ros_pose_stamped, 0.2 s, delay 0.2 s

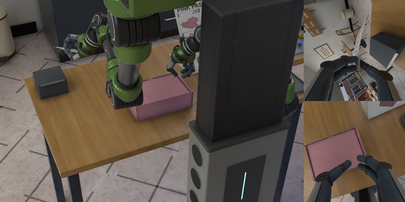R 423 -77 959, 34 -5 -94, -24 -97 -3, 13, tips 0 -16 145, 12 14 146, -12 15 147. L 711 288 1005, 78 47 -40, -55 24 -80, 0, tips 0 12 143, 12 0 137, -12 -1 137. Base. Camera -943 578 2009, 73 -29 -62, -38 -93 -1
right_pose: {position: {x: 0.4229, y: -0.0767, z: 0.9595}, orientation: {x: 0.977, y: -0.121, z: 0.173, w: 0.004}}
right_gripper: {position: 0.0129}
right_thumb: {thumb_x: 0.0000, thumb_y: -0.0155, thumb_z: 0.1453}
right_index: {index_x: 0.0115, index_y: 0.0144, index_z: 0.1465}
right_middle: {middle_x: -0.0115, middle_y: 0.0146, middle_z: 0.1468}
left_pose: {position: {x: 0.7105, y: 0.2875, z: 1.0045}, orientation: {x: -0.601, y: 0.583, z: -0.139, w: 0.528}}
left_gripper: {position: 0.0000}
left_thumb: {thumb_x: 0.0000, thumb_y: 0.0120, thumb_z: 0.1434}
left_index: {index_x: 0.0115, index_y: -0.0001, index_z: 0.1373}
left_middle: {middle_x: -0.0115, middle_y: -0.0006, middle_z: 0.1370}
base: {forward: 0.0000, left: 0.0000, turn_left: 0.000}

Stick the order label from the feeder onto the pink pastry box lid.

right_pose: {position: {x: 0.4229, y: -0.0767, z: 0.9594}, orientation: {x: 0.978, y: -0.121, z: 0.173, w: 0.004}}
right_thumb: {thumb_x: 0.0000, thumb_y: -0.0151, thumb_z: 0.1459}
right_index: {index_x: 0.0115, index_y: 0.0142, index_z: 0.1468}
right_middle: {middle_x: -0.0115, middle_y: 0.0141, middle_z: 0.1471}
left_pose: {position: {x: 0.6979, y: 0.2145, z: 1.0085}, orientation: {x: -0.407, y: 0.733, z: -0.285, w: 0.464}}
left_thumb: {thumb_x: 0.0000, thumb_y: 0.0006, thumb_z: 0.1397}
left_index: {index_x: 0.0115, index_y: 0.0065, index_z: 0.1371}
left_middle: {middle_x: -0.0115, middle_y: 0.0049, middle_z: 0.1369}
